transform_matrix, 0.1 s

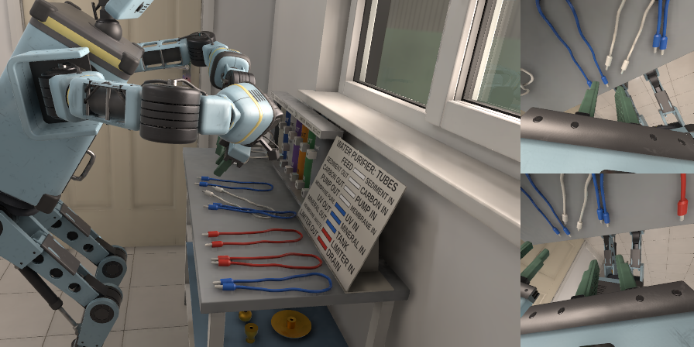R 414 -196 150, -39 46 -80, -22 -89 -40, 28. L 447 -20 141, -15 15 -98, -73 -68 1, 28. Base. Camera 270 -1227 524, 22 91 -35, 97 -21 8
right matrix: 0.893 -0.225 -0.389 0.414 -0.022 -0.887 0.462 -0.196 -0.449 -0.404 -0.797 0.150; gripper: 0.028
left matrix: 0.667 -0.730 -0.147 0.447 -0.715 -0.683 0.147 -0.020 -0.207 0.007 -0.978 0.141; gripper: 0.028
base: 0.000 0.000 0.000

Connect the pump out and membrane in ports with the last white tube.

right matrix: 0.893 -0.225 -0.389 0.415 -0.022 -0.887 0.462 -0.196 -0.449 -0.404 -0.797 0.150
left matrix: 0.648 -0.730 -0.217 0.446 -0.696 -0.684 0.220 -0.019 -0.309 0.008 -0.951 0.106
